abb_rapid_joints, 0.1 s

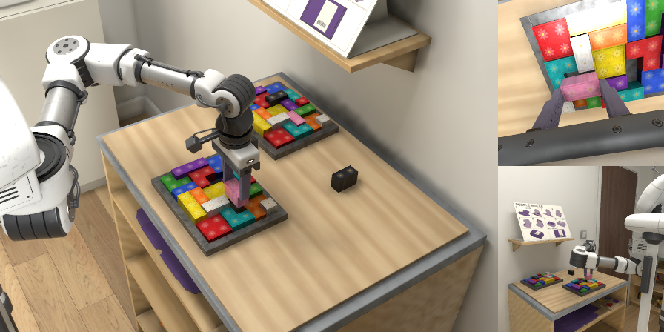R joints -64 99 82 125 -101 -92 -62, 628 4 98, 1 0 -100, 0 100 0, 54. Torso joints 624. Base. Camera 148 -792 953, 41 64 -65, 84 -54 0
MoveAbsJ [-64.2,98.6,81.8,125.2,-101.4,-91.6,-61.5], vmax, fine, tool0;
g_MoveTo 53.9;
Set_torso [624.1];
Set_base [0.0,0.0,0.0];

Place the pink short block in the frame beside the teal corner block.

MoveAbsJ [-64.2,98.2,82.4,125.4,-100.7,-91.3,-61.6], vmax, fine, tool0;
g_MoveTo 42.9;
Set_base [-0.2,0.2,0.0];
